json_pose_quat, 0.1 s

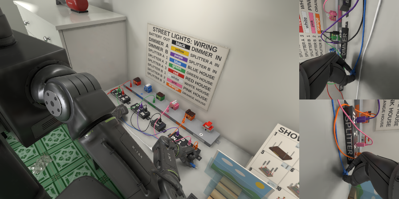R 374 -472 13, -4 -67 -74, 100 -6 0, 2, tips 13 27 104, 14 47 105, 6 36 60, -8 34 53, -18 33 48. L 439 6 13, 24 62 -75, -93 36 0, 1, tips 13 -29 104, 13 -48 105, 5 -37 59, -8 -34 53, -17 -33 48. Base. Camera -92 -499 701, 68 39 -62, 53 -85 5
{"right": {"position": [0.374, -0.472, 0.013], "rotation": [0.248, 0.679, 0.639, -0.263], "gripper": 0.002, "thumb": [0.013, 0.027, 0.104], "index": [0.014, 0.047, 0.105], "middle": [0.006, 0.036, 0.060], "ring": [-0.008, 0.034, 0.053], "little": [-0.018, 0.033, 0.048]}, "left": {"position": [0.439, 0.006, 0.013], "rotation": [0.294, -0.528, 0.771, 0.200], "gripper": 0.001, "thumb": [0.013, -0.029, 0.104], "index": [0.013, -0.048, 0.105], "middle": [0.005, -0.037, 0.059], "ring": [-0.008, -0.034, 0.053], "little": [-0.017, -0.033, 0.048]}, "base": [0.000, 0.000, 0.000]}

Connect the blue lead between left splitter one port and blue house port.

{"right": {"position": [0.371, -0.471, 0.015], "gripper": 0.000, "thumb": [0.014, 0.038, 0.101], "index": [0.015, 0.038, 0.102], "middle": [0.006, 0.036, 0.057], "ring": [-0.008, 0.034, 0.051], "little": [-0.017, 0.033, 0.047]}, "left": {"position": [0.438, 0.006, 0.014], "rotation": [0.294, -0.527, 0.772, 0.197], "gripper": 0.000, "thumb": [0.014, -0.039, 0.101], "index": [0.015, -0.038, 0.101], "middle": [0.005, -0.037, 0.057], "ring": [-0.008, -0.034, 0.051], "little": [-0.017, -0.033, 0.046]}, "base": [0.000, 0.000, 0.001]}
